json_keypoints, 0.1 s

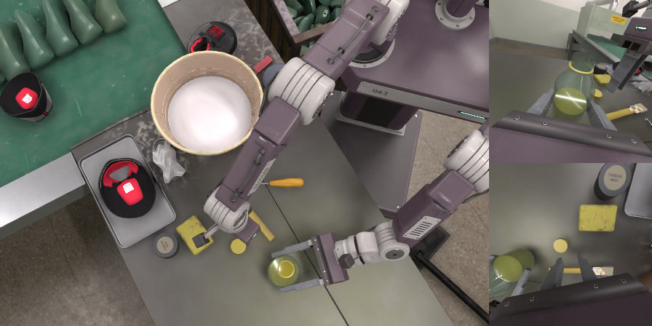R 519 -348 64, -2 6 -100, -39 -92 -5, 33. L 586 -221 53, 45 -78 -43, -87 -50 0, 70. Camera 674 -281 1192, -27 -8 -96, -27 96 -1
{"right": {"points": [520.3, -355.0, 183.9, 528.9, -323.0, 65.5, 508.1, -372.0, 62.8]}, "left": {"points": [532.3, -126.9, 104.3, 547.5, -243.3, 53.0, 625.3, -198.6, 53.0]}}

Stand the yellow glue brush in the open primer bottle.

{"right": {"points": [501.1, -364.1, 189.3, 518.7, -333.9, 71.5, 480.8, -371.1, 68.3]}, "left": {"points": [532.1, -126.6, 104.9, 551.9, -240.5, 53.7, 620.7, -200.8, 53.7]}}
